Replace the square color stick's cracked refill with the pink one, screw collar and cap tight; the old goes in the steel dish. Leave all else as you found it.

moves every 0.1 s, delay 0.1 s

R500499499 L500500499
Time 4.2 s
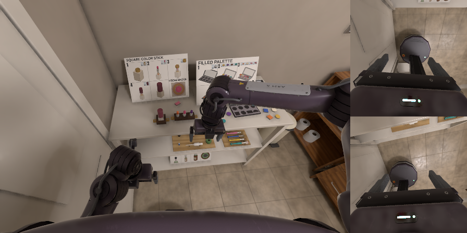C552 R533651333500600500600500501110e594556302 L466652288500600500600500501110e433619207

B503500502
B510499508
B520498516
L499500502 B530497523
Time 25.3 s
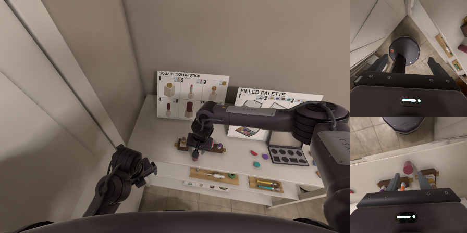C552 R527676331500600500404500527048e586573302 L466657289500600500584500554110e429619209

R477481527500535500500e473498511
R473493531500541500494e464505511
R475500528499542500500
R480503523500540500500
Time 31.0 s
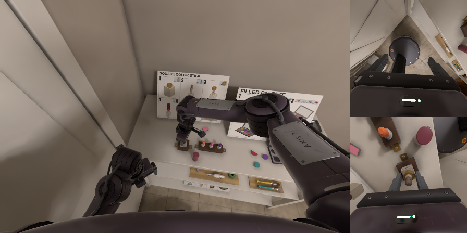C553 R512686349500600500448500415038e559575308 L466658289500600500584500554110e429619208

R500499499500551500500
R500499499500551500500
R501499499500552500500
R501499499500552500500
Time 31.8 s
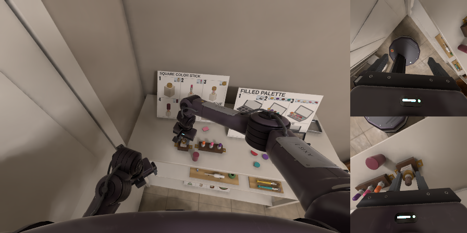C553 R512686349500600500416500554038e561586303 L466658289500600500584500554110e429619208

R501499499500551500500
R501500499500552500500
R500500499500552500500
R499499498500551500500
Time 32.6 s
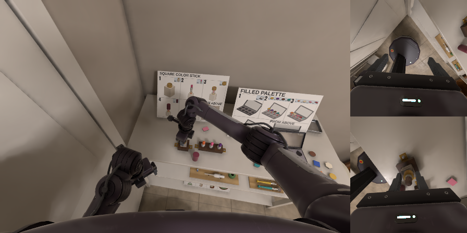C552 R512686349500600500555500584038e561596297 L466658289500600500584500554110e429619208

R501500499500510500500
hold
R500499499500499500462
hold
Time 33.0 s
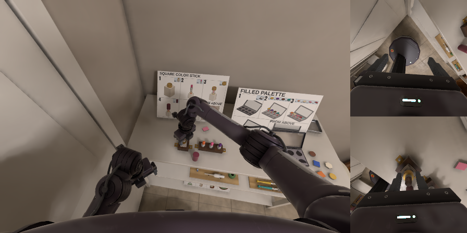C552 R512686349500600500575500566038e561597296 L466658289500600500584500554110e429619208

hold
hold
hold
hold
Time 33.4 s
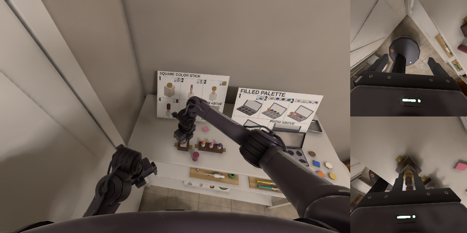C552 R512686349500600500575500567027e561597296 L466658289500600500584500554110e429619208

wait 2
R500499499500478500500
R500499499500456500500
R500499498500450500500
R501499498500449500500
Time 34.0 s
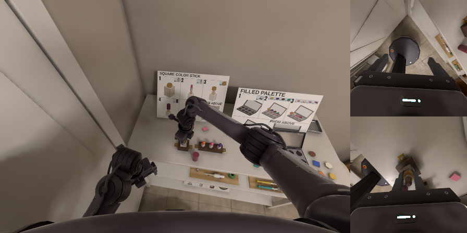C552 R512686349500600500549500587027e561595297 L466658289500600500584500554110e429619208

R501499499500448501500e501487509
R501499499500449500500
R501499499500449500500
R501499499500449500500
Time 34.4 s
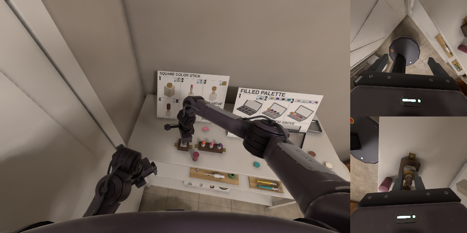C552 R512686349500600500472500596027e562590301 L466658289500600500584500554110e429619208

R500499499501449500500
R500499499501449500500
R501499499500448500500
R500499499500448500500
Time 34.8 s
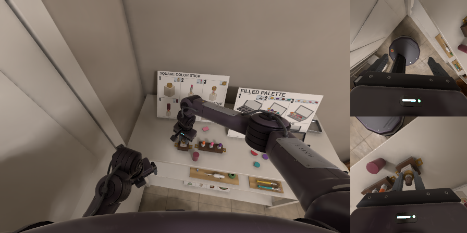C552 R512686349500600500412500548027e561586303 L466658289500600500584500554110e429619208

R500499499500449500500
R500499499500449500500
R500499499501449500500
R500499499501449500500
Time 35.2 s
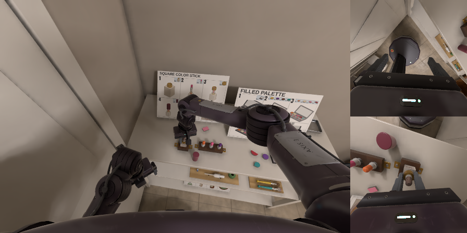C552 R512686349500600500404500471027e560581306 L466658289500600500584500554110e429619208

R500499499500448500500
R500499499500448500500
R500499499500449500500
R500499499500449500500
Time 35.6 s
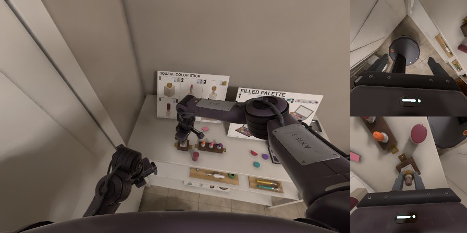C552 R512686349500600500463500407027e558574309 L466658289500600500584500554110e429619208

R500499499500449500500
R500499498500452500511
R500499498500470500500
hold
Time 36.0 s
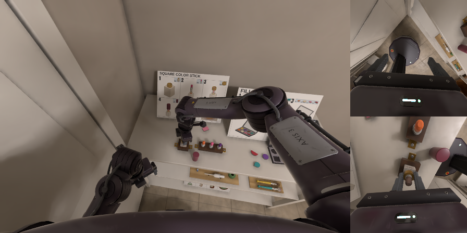C552 R512686349500600500529500404027e555569310 L466658289500600500584500554110e429619208

R501499499
R501499499500504500500
R501499499500522500500
R501499499500542500500
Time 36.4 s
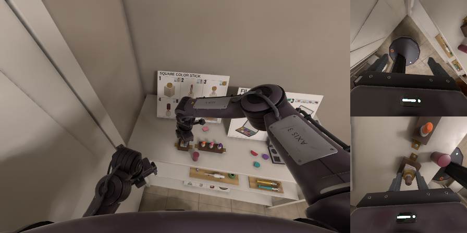C552 R512686349500600500531500405038e556570310 L466658289500600500584500554110e429619208

R501500499500550500500
R501499499500551500500
R501499499500551500500
R501499499501552500500
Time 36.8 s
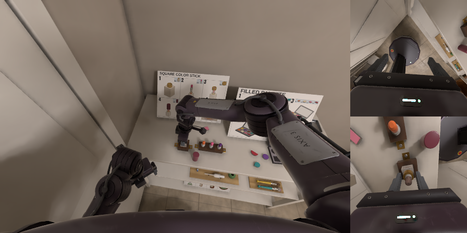C553 R512686349500600500466500406038e558574308 L466658289500600500584500554110e429619208

R500500498501552500500
R500500499500551500500
R500499499500551500500
R501499499500551500500
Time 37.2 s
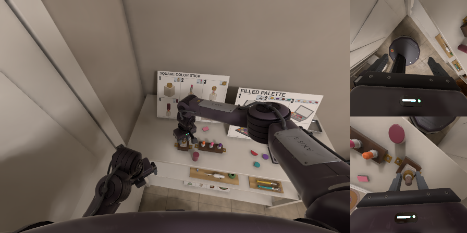C552 R512686349500600500409500459038e560580306 L466658289500600500584500554110e429619208

R501499498500551500500
R501499499500551500500
R500499499500551500500
R500500498500551500500e498508496
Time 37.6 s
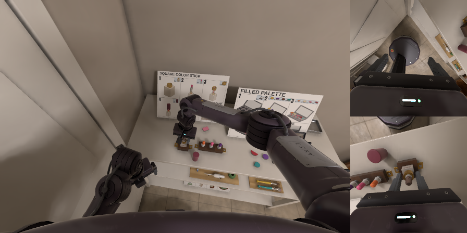C553 R512686349500600500407500536038e562585303 L466658289500600500584500554110e429619208

R500500499500552500500
R500499499500552500500
R500499498500551500500
R501499499500551500500
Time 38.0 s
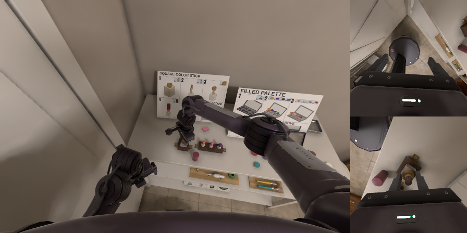C553 R512686349500600500470500595038e562591300 L466658289500600500584500554110e429619208

R501499499500551500500
R500499499500551500500
R500499499500551500500
R500500499500548500500
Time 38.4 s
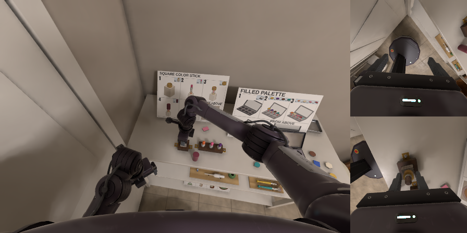C552 R512686349500600500546500589038e561595297 L466658289500600500584500554110e429619208

R500500498500529500500
R501499498500510500500
R501499499
R501499499500499500462
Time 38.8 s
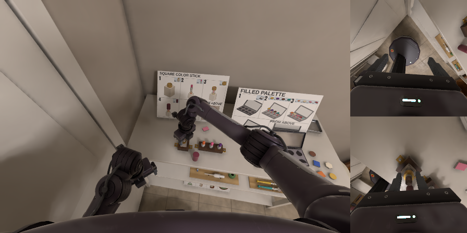C552 R512686349500600500575500566038e561597296 L466658289500600500584500554110e429619208

R500499499
hold
hold
hold
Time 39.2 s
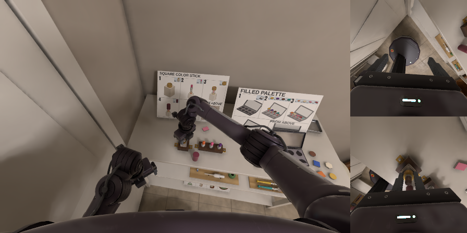C552 R512686349500600500575500567027e561597296 L466658289500600500584500554110e429619208

hold
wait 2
R500499499500478500500
R500499499500456500500
R500499499501449500500
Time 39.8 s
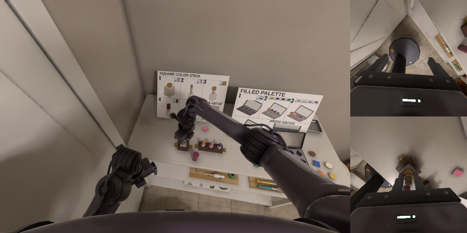C552 R512686349500600500557500582027e561596297 L466658289500600500584500554110e429619208

R500499499501449500500
R500499499500449500500
R500499499500449500500
R500499499500449500500
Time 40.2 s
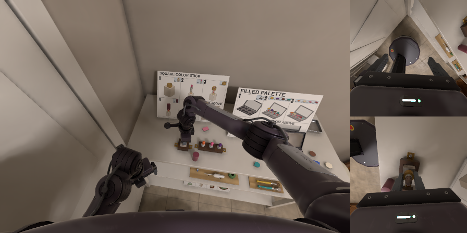C552 R512686349500600500482500598027e561592300 L466658289500600500584500554110e429619208

R500499499500448500500e498487507
R500499499501448500500
R500499498500449500500
R500499499500449500500
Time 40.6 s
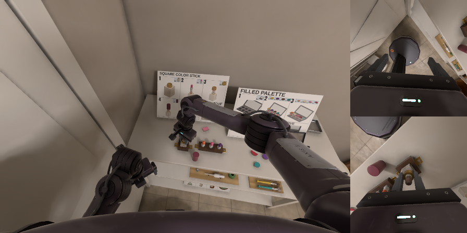C552 R512686349500600500417500556027e561587303 L466658289500600500584500554110e429619208

R500499499500449501500
R500499498500448501500
R500499498500448500500
R500499498500449500500
